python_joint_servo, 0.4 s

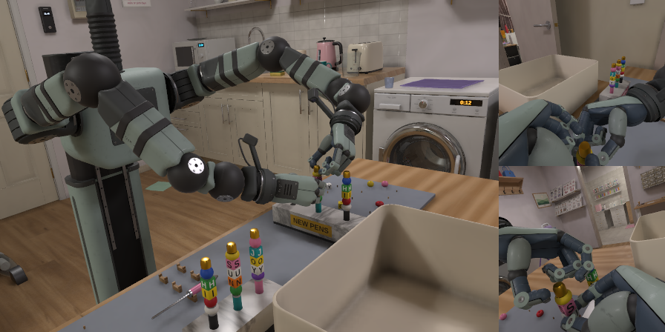R joints 112 -1 16 78 -40 14 29, 607 101 113, -10 92 -37, 99 11 0, 3, tips 13 27 104, 14 46 105, 6 38 52, -8 36 47. L joints 113 23 23 60 -39 -47 1, 604 97 143, -41 -59 -70, -83 56 1, 17, tips 14 -19 91, 14 -60 91, 6 -36 62, -8 -34 55. Torso joints 642. Base. Camera 1003 -509 410, -65 69 -32, 74 67 -8
right.servo_j([1.957, -0.022, 0.286, 1.353, -0.704, 0.238, 0.501])
right.gripper.move(0.003)
right.move_thumb(0.013, 0.027, 0.104)
right.move_index(0.014, 0.046, 0.105)
right.move_middle(0.006, 0.038, 0.052)
right.move_ring(-0.008, 0.036, 0.047)
left.servo_j([1.977, 0.400, 0.400, 1.054, -0.680, -0.815, 0.012])
left.gripper.move(0.017)
left.move_thumb(0.014, -0.019, 0.091)
left.move_index(0.014, -0.060, 0.091)
left.move_middle(0.006, -0.036, 0.062)
left.move_ring(-0.008, -0.034, 0.055)
torso.move(0.642)
base.move(0.000, 0.000, 0.000)

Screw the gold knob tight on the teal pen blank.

right.servo_j([1.956, -0.022, 0.285, 1.350, -0.704, 0.237, 0.501])
right.gripper.move(0.000)
right.move_thumb(0.019, 0.066, 0.080)
right.move_index(0.022, 0.011, 0.080)
right.move_middle(0.005, 0.038, 0.052)
left.servo_j([2.346, 0.363, 0.223, 1.698, -0.328, -0.030, 0.207])
left.move_thumb(0.014, -0.018, 0.091)
left.move_middle(0.006, -0.036, 0.063)
